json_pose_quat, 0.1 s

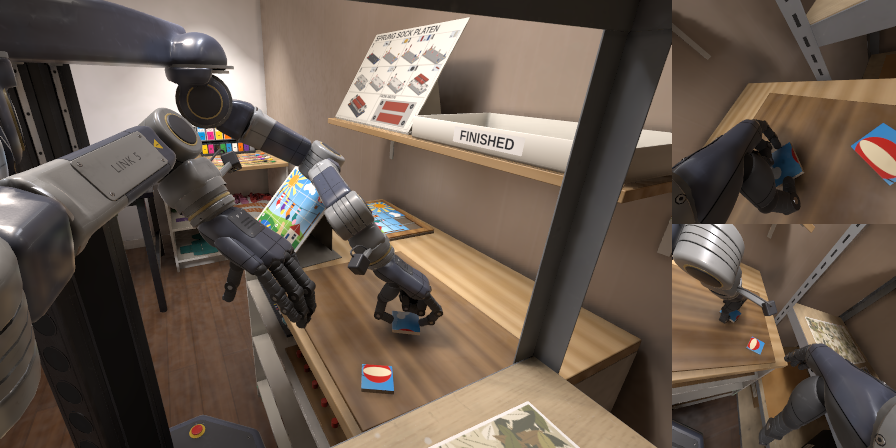R 343 -81 174, 0 0 -100, 100 0 0, 96, tips 15 -12 123, 21 106 124, 4 106 125, -13 107 122, -28 104 102. L 528 105 30, 0 0 -100, -99 -10 0, 28, tips 16 -18 107, 16 -77 108, 7 -44 66, -9 -40 59, -21 -40 54. Base. Camera 535 -444 458, -23 89 -39, 97 26 1
{"right": {"position": [0.343, -0.081, 0.174], "rotation": [0.001, -0.707, -0.707, 0.000], "gripper": 0.096, "thumb": [0.015, -0.012, 0.123], "index": [0.021, 0.106, 0.124], "middle": [0.004, 0.106, 0.125], "ring": [-0.013, 0.107, 0.122], "little": [-0.028, 0.104, 0.102]}, "left": {"position": [0.528, 0.105, 0.030], "rotation": [0.000, 0.743, -0.670, 0.000], "gripper": 0.028, "thumb": [0.016, -0.018, 0.107], "index": [0.016, -0.077, 0.108], "middle": [0.007, -0.044, 0.066], "ring": [-0.009, -0.040, 0.059], "little": [-0.021, -0.040, 0.054]}, "base": [0.000, 0.000, 0.000]}

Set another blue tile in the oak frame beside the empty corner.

{"left": {"position": [0.537, 0.142, 0.033], "rotation": [0.001, 0.749, -0.663, -0.001], "gripper": 0.013, "thumb": [0.017, -0.023, 0.105], "index": [0.017, -0.073, 0.106], "middle": [0.007, -0.044, 0.065], "ring": [-0.010, -0.040, 0.059], "little": [-0.021, -0.041, 0.053]}}
